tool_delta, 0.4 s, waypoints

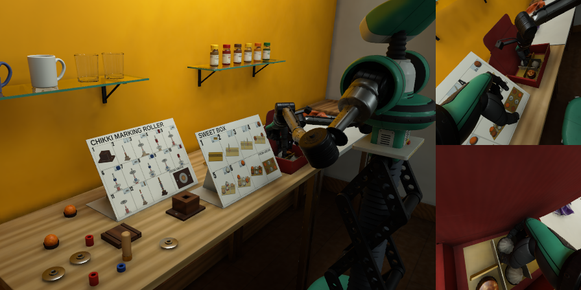R 335 626 1714, -13 98 -17, -16 15 98, 22, tips 15 21 124, 15 71 125, 6 45 63, -10 43 56, -22 42 51. L 278 488 1461, 13 99 8, 20 5 -98, 38, tips 14 -10 124, 15 -83 125, 7 -43 74, -10 -40 66, -22 -39 60. Base. Camera 660, 1 32 95, 100 -3 0

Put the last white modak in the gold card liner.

R499501509500500500485t500504499i500497499m500499501r500500500l500500500 L500500500500500500501t500500500i500500500m500500500r500500500l500500500 B500500500
